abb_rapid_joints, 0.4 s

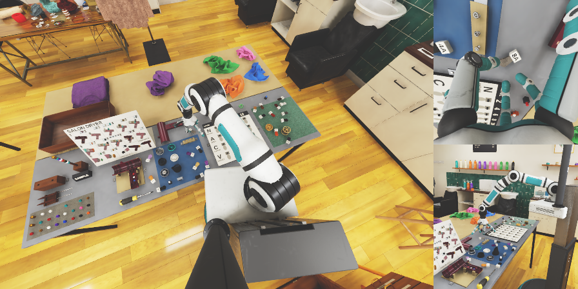R joints -30 70 73 0 37 57, 595 314 873, 0 0 -100, 89 -45 0, 42, tips 0 -30 146, 112 -36 129, 17 23 147, -17 23 147, -112 -36 129. Torso joints 875. Base. Camera 4 184 1799, 42 -4 -90, -10 -100 0
MoveAbsJ [-30.3,69.9,73.2,-0.1,37.0,56.9], vmax, fine, tool0;
g_MoveTo 42.2;
Set_thumb [0.0,-30.4,146.1];
Set_index [111.6,-36.5,129.4];
Set_middle [16.9,23.0,146.7];
Set_ring [-16.5,23.0,146.9];
Set_little [-111.6,-36.5,129.4];
Set_torso [874.9];
Set_base [0.0,0.0,0.0];

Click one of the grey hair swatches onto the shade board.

MoveAbsJ [-31.0,71.6,70.7,0.4,37.6,58.7], vmax, fine, tool0;
Set_thumb [0.0,-30.5,146.1];
Set_index [111.9,-36.6,129.1];
Set_middle [17.4,23.6,147.2];
Set_ring [-16.4,23.0,147.0];
Set_little [-111.9,-36.6,129.1];
